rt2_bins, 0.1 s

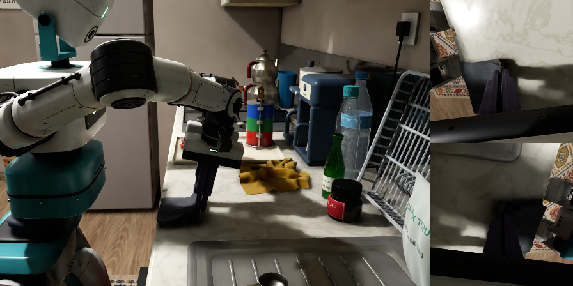R 401 -134 41, -20 11 -97, -98 2 20, 2. L 400 -38 41, -22 -8 -97, 98 -2 -21, 5. Base. Camera 389 -973 446, 5 96 -29, 100 -5 0

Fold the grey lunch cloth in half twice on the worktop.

0 133 128 126 128 130 128 247 133 128 127 128 130 128 247 128 128 128
